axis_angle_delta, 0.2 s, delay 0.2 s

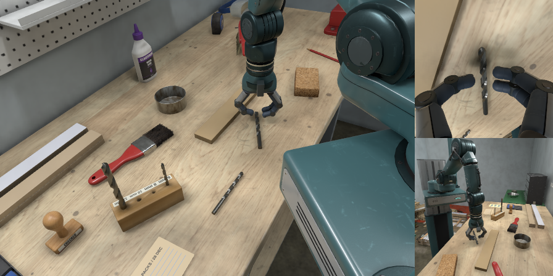R 458 107 19, -1 0 -100, -26 -97 0, 19, tips 0 -17 108, 10 16 109, -10 16 109. Camera -100 314 494, 73 -10 -68, -20 -98 -8

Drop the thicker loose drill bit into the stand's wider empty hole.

position: -0.1 0.1 -1.1; gripper: 1.9; thumb: 0.0 0.0 0.0; index: 0.0 0.0 0.0; middle: 0.0 0.0 0.0
